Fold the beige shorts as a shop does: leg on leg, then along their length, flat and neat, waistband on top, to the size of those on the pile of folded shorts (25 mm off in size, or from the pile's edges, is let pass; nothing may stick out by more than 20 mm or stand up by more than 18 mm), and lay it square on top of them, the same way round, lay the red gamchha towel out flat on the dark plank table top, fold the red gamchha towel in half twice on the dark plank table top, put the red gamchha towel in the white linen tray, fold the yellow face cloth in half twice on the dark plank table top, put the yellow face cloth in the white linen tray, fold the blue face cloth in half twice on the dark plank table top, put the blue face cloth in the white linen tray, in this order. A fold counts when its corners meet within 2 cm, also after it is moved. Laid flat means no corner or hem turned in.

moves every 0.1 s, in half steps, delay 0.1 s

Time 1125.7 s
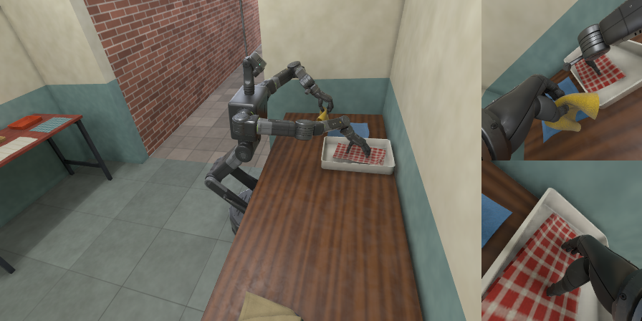C535 R644740574498600495590499456094t515492624i521601626m504602626r488602621l472601604e558672545 L608693628507600493408509538005t516461624i521440625m504441625r488446622l473444609e576650720

R494502494503496501500i501500500
R491502490500494500500t501501500
R489500487500492500500i500499500m500499500
R489500485500490500500
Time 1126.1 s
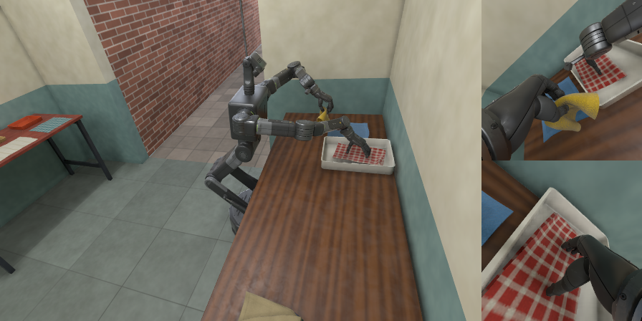C535 R644740574498600495591500459095t516493624i522602625m504602625r488602621l472601604e558672543 L609693628507600493408509538005t516461624i521440625m504441625r488446622l473444609e576650720

R488500483501490502500t499500500
R486500483501490502500m500499501
R486500483500490500500
R487502485500490500500t499501500
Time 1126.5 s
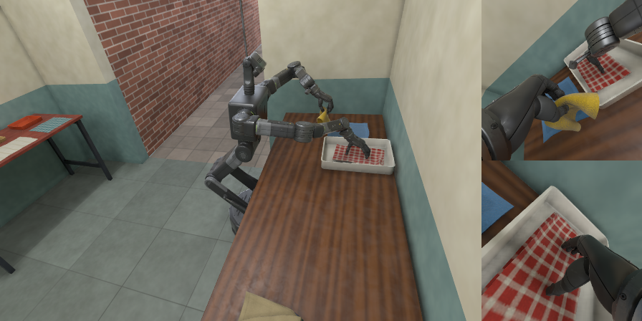C535 R642740571498600495594500465094t516493624i522602625m504602625r488602621l472601604e556671538 L608693628507600493408509538005t516461624i521440625m504441625r488446622l473444609e576650720

R489502485500490500500t499502500
R489502487501492502500t499503501i499498500
R491502486501494502500t498503501
R493502490501494502500m499499500
